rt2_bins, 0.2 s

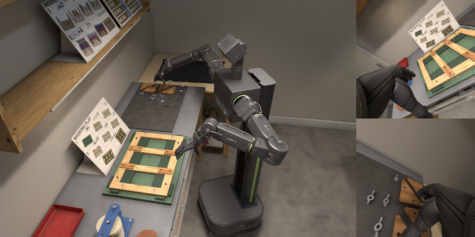R 371 -690 110, 0 1 -100, 61 -79 -1, 81, tips 13 -13 102, 18 92 103, 4 93 104, -11 93 100, -24 90 84. L 421 330 284, 0 0 -100, -96 26 0, 81, tips 13 10 103, 18 -89 104, 3 -90 105, -11 -90 102, -24 -88 86. Base. Camera 677 1287 1243, -18 -78 -60, -97 24 -3

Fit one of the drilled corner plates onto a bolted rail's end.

0 113 93 125 128 128 99 0 128 128 128 128 128 128 128 128 128 128 128 128 128 128 128 128 128 128 128 128 128 0 128 128 128 128 128 128 128 128 128 128 128 128 128 128 128 128 128 128
